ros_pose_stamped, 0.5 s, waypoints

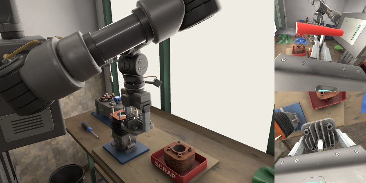R 367 -155 233, 0 0 -100, 16 -99 0, 92. L 420 236 393, -22 -98 0, -98 22 0, 9. Base. Camera 98 -724 565, 41 85 -32, 89 -46 -6
right_pose: {position: {x: 0.3666, y: -0.1555, z: 0.2335}, orientation: {x: -0.997, y: -0.083, z: 0.000, w: 0.000}}
right_gripper: {position: 0.0918}
left_pose: {position: {x: 0.4200, y: 0.2357, z: 0.3932}, orientation: {x: 0.441, y: -0.553, z: 0.441, w: 0.552}}
left_gripper: {position: 0.0090}
base: {forward: 0.0000, left: 0.0000, turn_left: 0.000}

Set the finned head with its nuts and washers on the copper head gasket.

right_pose: {position: {x: 0.3790, y: -0.0152, z: 0.2473}, orientation: {x: -0.996, y: -0.087, z: 0.000, w: -0.001}}
right_gripper: {position: 0.0820}
left_pose: {position: {x: 0.4199, y: 0.2364, z: 0.3932}, orientation: {x: 0.441, y: -0.553, z: 0.442, w: 0.552}}
left_gripper: {position: 0.0044}
base: {forward: 0.0001, left: 0.0000, turn_left: 0.000}
